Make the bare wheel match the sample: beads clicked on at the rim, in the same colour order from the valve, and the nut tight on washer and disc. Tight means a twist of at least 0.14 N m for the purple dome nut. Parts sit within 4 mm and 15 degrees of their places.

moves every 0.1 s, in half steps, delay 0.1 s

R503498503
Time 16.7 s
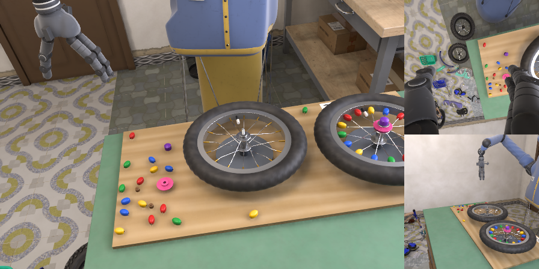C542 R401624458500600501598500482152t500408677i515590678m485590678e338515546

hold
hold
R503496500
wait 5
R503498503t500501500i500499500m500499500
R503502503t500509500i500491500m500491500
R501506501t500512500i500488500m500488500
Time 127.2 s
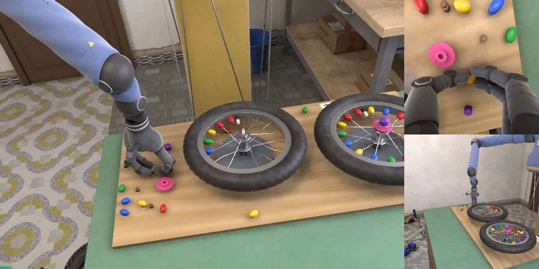C542 R443694427500600501405500532005t500484658i515508658m485515660e366536456

Rm500493497
hold
R501496501
R504484502499506501500
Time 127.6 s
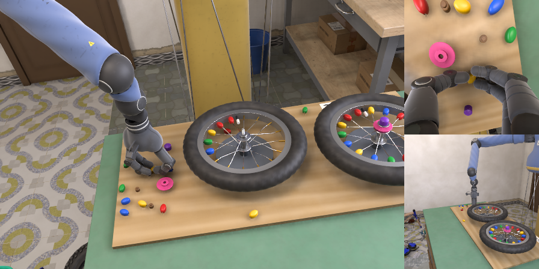C542 R443694427500600501405500532005t500484658i515508658m485515661e366536456

R510472502499514501500
R514464501500526500500
R520464501500538500500
R527466500500550500500
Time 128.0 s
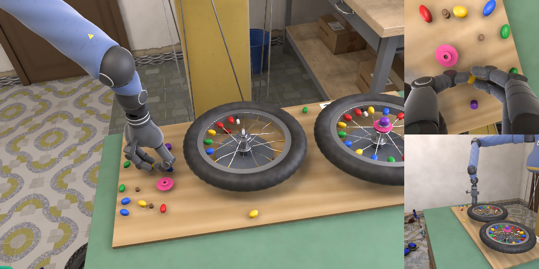C542 R445690427500600500409500541004t500484658i515508658m485515661e366534457

R531466498500558500500
R534466499500562500500
R534466499501564501500e515500489
R534466499501564501500e518498487
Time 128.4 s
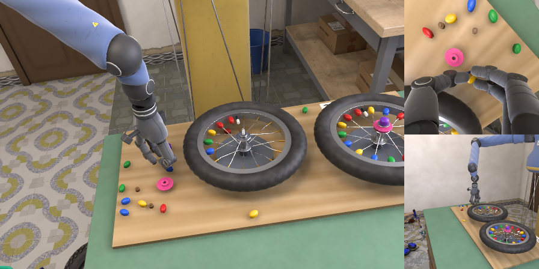C542 R451682426500600500437500577004t500484658i515508658m485515661e366534456

R534464496500564500500e515498489
R533466497500564500500
R533466497501564501500
R534468499501564501500
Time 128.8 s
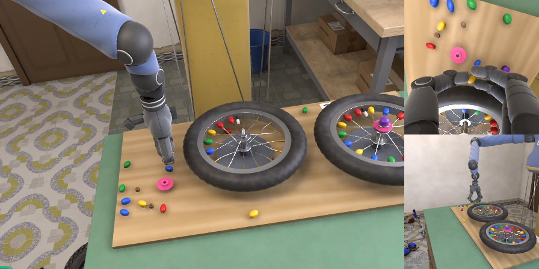C542 R458676425500600500479500598004t500484658i515508658m485515661e369534454

R535470497501566501500t500504498
R535474497501566501500e520504487
R535476497500564500500e519502488
R533482497500564500500e517504489
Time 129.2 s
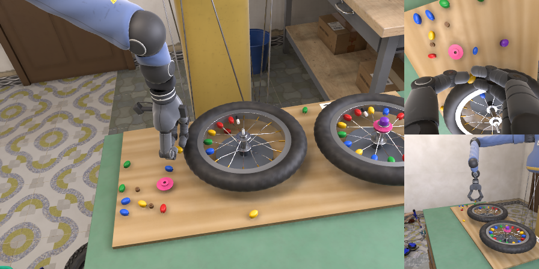C542 R465670424499600501526499597004t500484658i515508658m485515661e373535451

R534486499501564501500
R534490499501564501500
R533494497500564500500m500492496
R533498497500564500500
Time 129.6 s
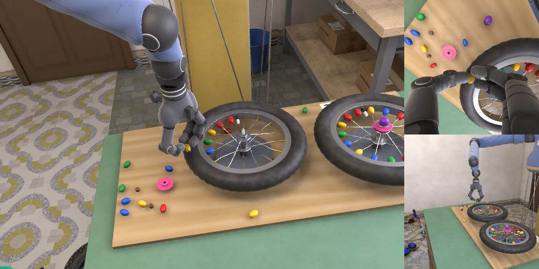C542 R472668423499600502567499574004t500484658i515508658m485515661e378536449

R534500499500564500500
R535500497500564500500e523516490
R534502499500564500500e522516491
R535502497500564500500e520520492
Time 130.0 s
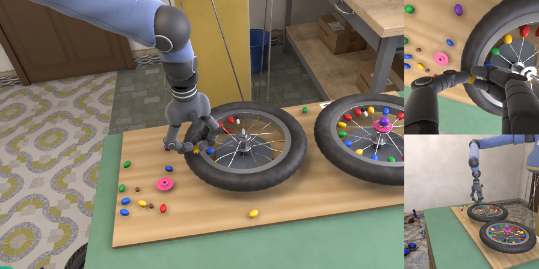C542 R479669423500600502593499536004t500484659i515508658m485515661e382540447

R533506497501566499500e517524495
R533506497501564499500e516524496
R531504498500562500500e520524495
R530504500500558500500e519524497
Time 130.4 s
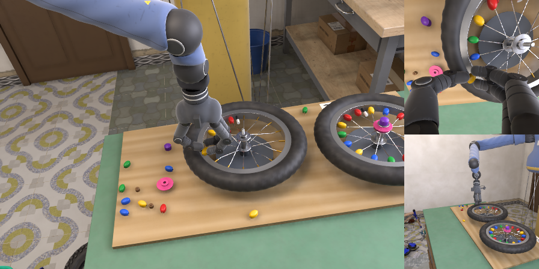C542 R486670422501600503599499490004t500484659i515508658m485515661e387544445

R527502497499550499500e514518498
R521502499499540499500
R515502502500528500500
R510500502500514500500
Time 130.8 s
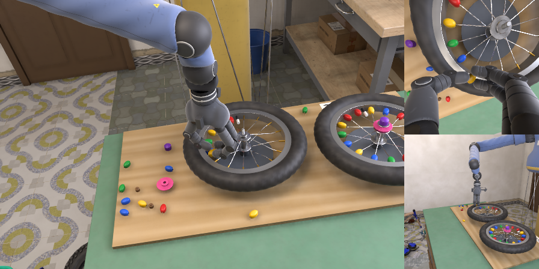C542 R491671421502600502590499457004t500484659i515508658m485515661e390548445

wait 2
R500496503500500500500
R501498504
R505502509504494507500e528484483
R509506510508486512500e557468467
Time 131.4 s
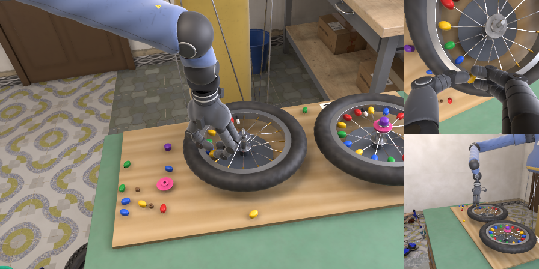C542 R491672421502600502589499454004t500484659i515508658m485515661e391549444

R512510508508486512500e562470467
R507514507507490510500e548482478
R502516509e533490486
R500518503e522494491
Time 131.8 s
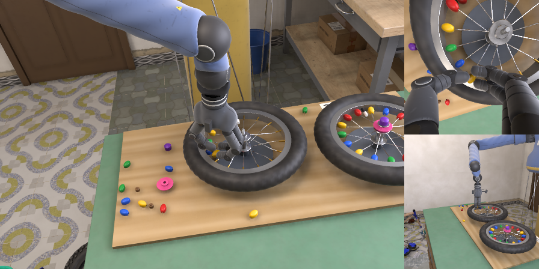C542 R493674423494600507592508461004t500484659i515508658m485515661e402543439

R500518503
R500514503
R501508504
hold
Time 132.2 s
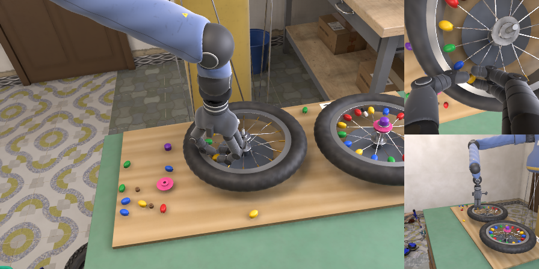C542 R492678423494600507592509462005t500484659i515508658m485515661e404543438

hold
R501500501
Rt500504499m500494497
Rt500501499m500498499
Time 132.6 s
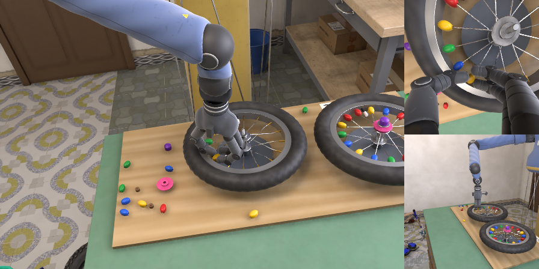C542 R492679423494600507592509462005t500484659i515508658m485514660e404543438

Rt500499500i500501500m500501500
Rt500498499i500502500m500503500
Rt500496500i500504500m500504500
Rt500496500i500504500
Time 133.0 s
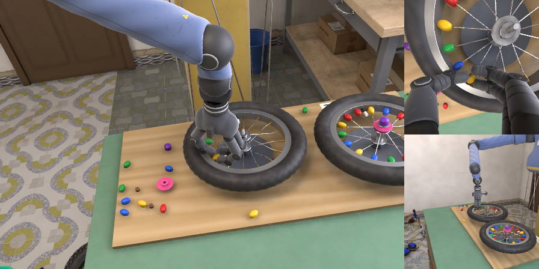C542 R492679423494600507592509462006t500483659i515508658m485514660e404543438

Rt500496500
Rt500496501i500502500
R500496503500502500500
R501490504499512496500
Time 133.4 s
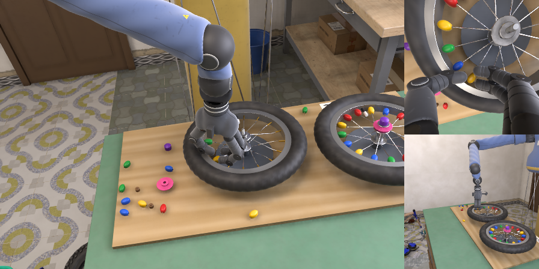C542 R493679423493600507592509462013t500479658i515512658m485518660e404543438

R503484503496524490500t500498501
R504484504495532486500t500501500i500504501
R504490504493530487500t500502499
R503494503495520491500t500503499i500504501
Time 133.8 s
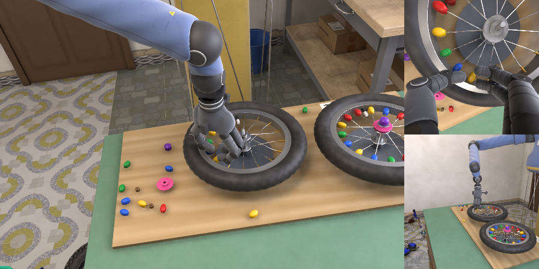C542 R493677423501600505584502446016t500478659i515514659m485518660e398544441

R504496502t500502500i500503501
hold
Rt500504500i500497501m500496500
Rt500505500i500496501m500495500
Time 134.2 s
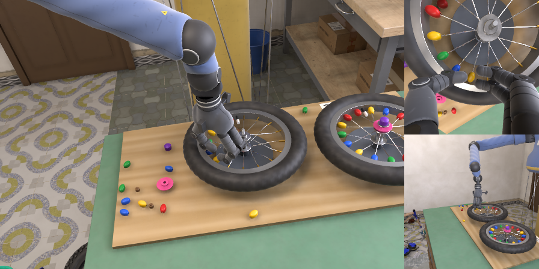C542 R493676423504600504581499441015t500480659i515518660m485518660e394545442

Rt500505500i500495500m500495500
Rt500504500i500495500m500495500
Rt500504500i500495500m500495500
Rt500504500i500495500m500495500
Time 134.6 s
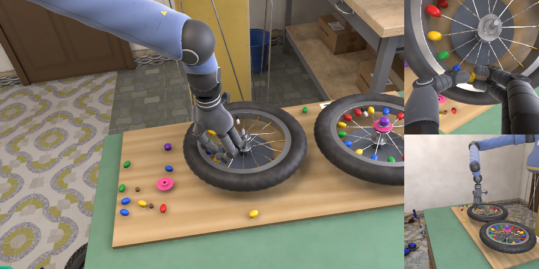C542 R493676423504600504581498441003t500486659i515512660m485512660e394545442

Rt500504500i500495500m500495500
Rt500501500i500499500m500499500
R503498503t500501499i500498499m500498499
R503506503t500503497i500497498m500497498
R501514501t500504497i500496498m500496498
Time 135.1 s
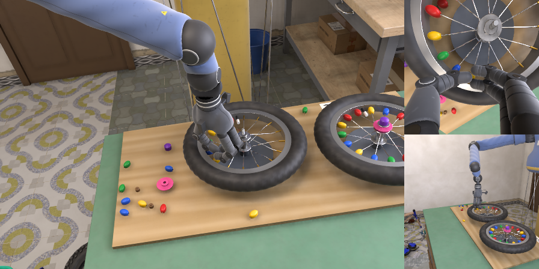C542 R493676423504600504581499441000t500490659i515507660m485507660e394545442

R500518503
R500516503t500501500i500499500m500499501e503506500
R498516504t500500501m500501502
R498516504t500501501i500499500m500499502
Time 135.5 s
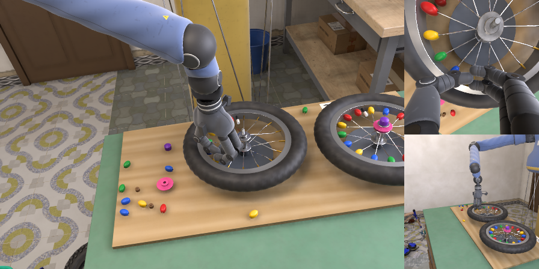C542 R494679423504600503581498442000t500492656i515505659m485505657e395546442

Rt500502500i500498499
Rm500499502
hold
hold
R497494503503498500500t500500501i500500499m500501502
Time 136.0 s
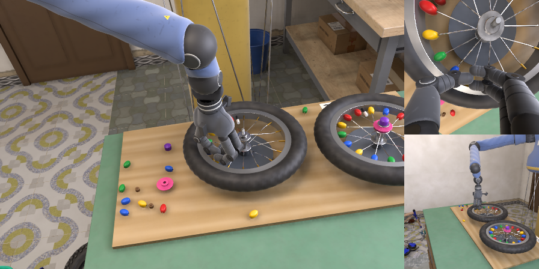C542 R494679423504600503581498442000t500492655i515505659m485505656e395546442

R493476501503492500500t500494503i500507501m500507504
R482462498501478499500t500487503i500513501m500513503
R472458496500460500500t500486502i500515502m500515502
R463466493499446501500e480460502
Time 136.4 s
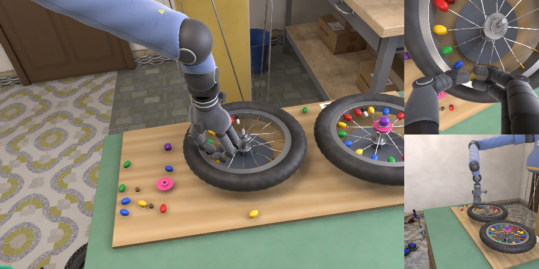C542 R491675422504600504587499451007t500484658i515513659m485514660e393543442

R459478488499440501500m500505500
R457486485499438501500i500502500
R457492485500436500500
R455494487499436501500e483472505
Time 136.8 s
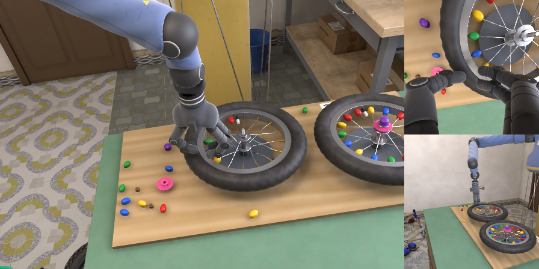C542 R482671419502600504600498493022t500477659i515521661m485521660e388536443

R455494487499436501500
R457496488499436501500
R455500487499436501500
R454504488499436501500
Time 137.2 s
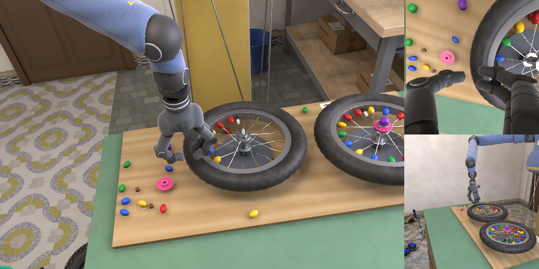C542 R472670416500600504592499539022t500477659i515521660m485521660e384531445

R455504487499436501500e483482508
R455508487497436500500e487486507
R457510485497438500500e487486507
R455514487499438499500
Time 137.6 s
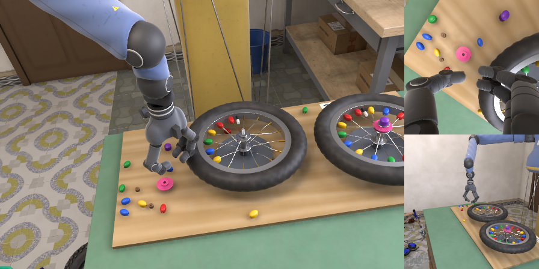C542 R464672413498600503569499573022t500477659i515521660m485521660e380527446

R455514487500436500500
R454516488499436501500
R457516488497436500500e480510513
R455518487499436499500e468518521
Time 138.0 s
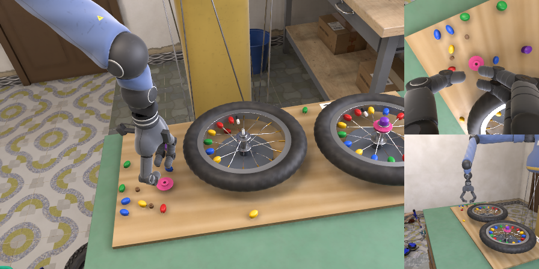C542 R453676409498600502523499597022t500477659i515521660m485521660e377525448

R455518487499436499500
R454518488499436499500e474516519
R455516487499436499500e471520521
R455516487499436499500e480518516
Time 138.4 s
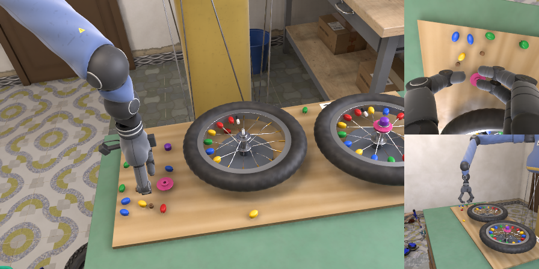C542 R443681406499600501477499597022t500477659i515521660m485521660e371528452

R455516487497436500500e484506512
R455516487497438500500e478514518
R455518490500438500500e484524515
R459514488500444500500e490510509
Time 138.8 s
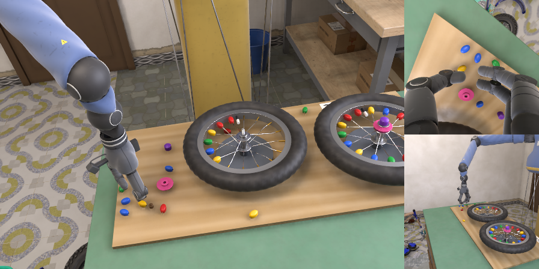C542 R433685403500600500436500577022t500477659i515521660m485521660e367530455

R466512490499450499500
R475510493500462500500e493512507
R482502495500472500500e491524511
R490502498500486500500
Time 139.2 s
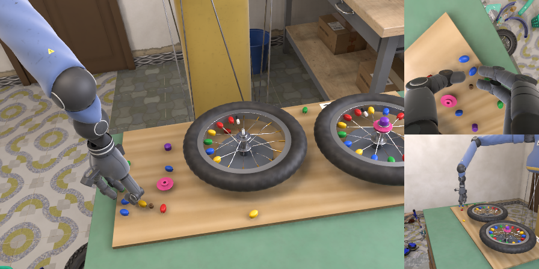C542 R427688400500600500414500552022t500477659i515521660m485521660e364531457

hold
R503498503
hold
hold
hold
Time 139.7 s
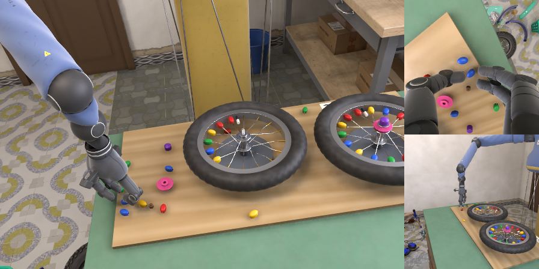C542 R426688400500600500412500548022t500477659i515521660m485521660e363533458

R503504503500502500500
R504512502500504500500
R504514502500504500500
R503512500499504501500
R501512501
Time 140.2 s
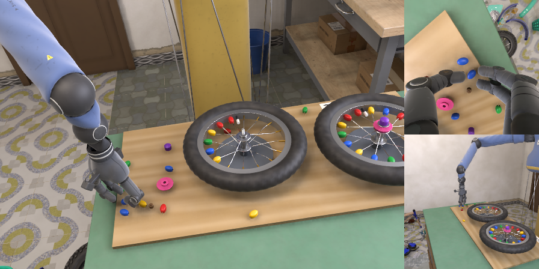C542 R426691400500600501413500550022t500477659i515521660m485521660e364535458

R500512503
R500510503
R501506501
hold
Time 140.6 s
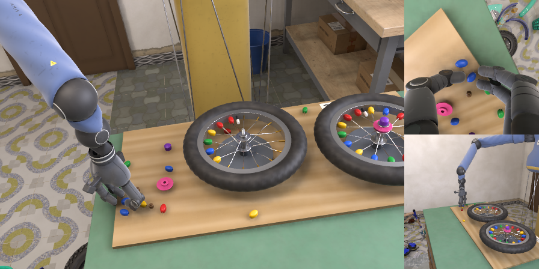C542 R426694400500600500414500551022t500477659i515521660m485521660e365537457

R503498503
Rt500505500i500495500m500496500
Rt500506500m500495500
Ri500495500m500495500
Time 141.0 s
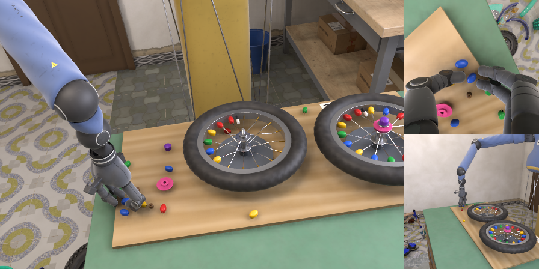C542 R426695400500600500414500551020t500478659i515520660m485520660e365537457

Rt500504500i500494500m500495500
Ri500495500m500495500
Rt500503500i500494500m500495500
Rt500499500i500494500m500499500
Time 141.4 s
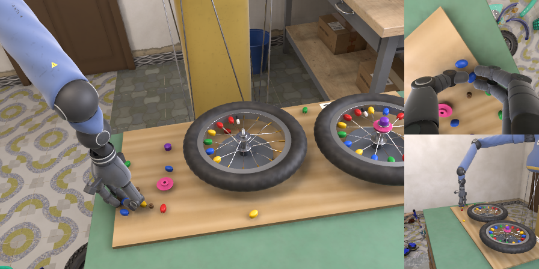C542 R426694400500600500414500551008t500484659i515513661m485514660e365537457

Rt500500499i500498499m500499499
Rt500502498m500497498
Rt500504498i500499498m500496498
Rt500505498m500495498
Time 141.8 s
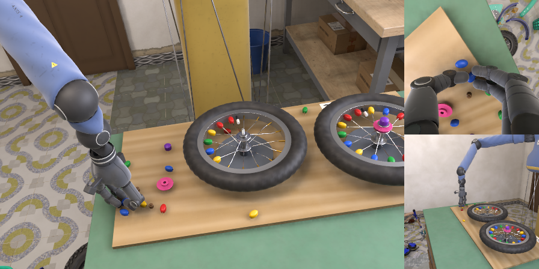C542 R426694400500600500414500551006t500483659i515509660m485514661e365537457

Ri500498499
Ri500498499m500494497
Rt500505498
Rm500493497
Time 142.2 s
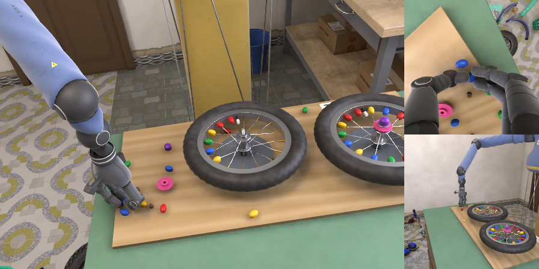C542 R426694400500600500414500551004t500484659i515508659m485514661e365537457

R501494501
R503484503500504500500
R508472503500508500500
R521466505500520500500
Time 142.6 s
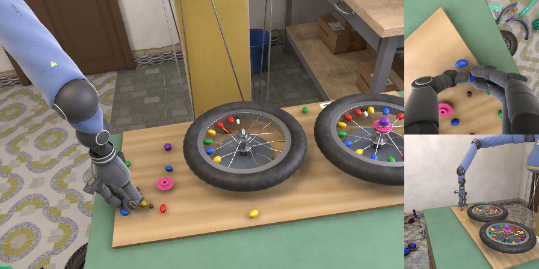C542 R426693400500600500414500552003t500485659i515507658m485514662e365537458

R535468509500534500500
R546472512500548500500
R555472512500556500500
R558472512501560501500e518504487
